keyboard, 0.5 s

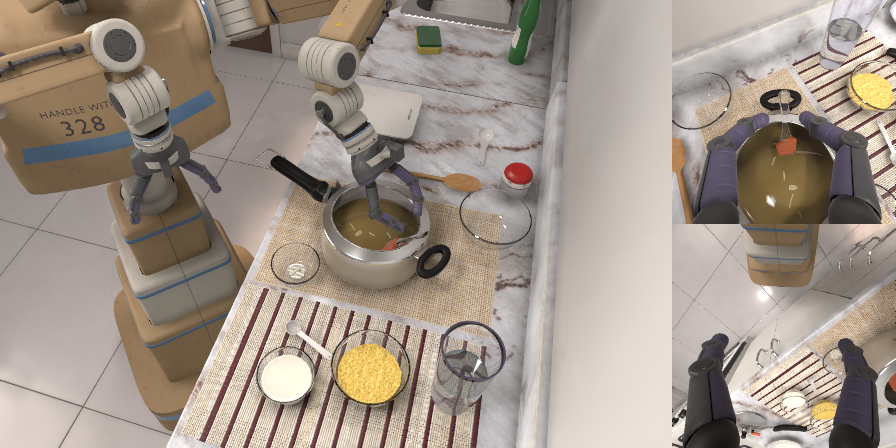R -282 735 619, 0 100 0, 88 0 48, 126, tips 0 -74 146, 0 74 147. L 126 755 600, 53 71 -47, -67 1 -74, 35, tips 0 26 146, 0 -25 147. Camera 919, 0 79 61, 100 0 0

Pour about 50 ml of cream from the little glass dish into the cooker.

L> a46 r31 s19 i1 e3 j1 z74 thumb 0 38 1 index 0 -37 0
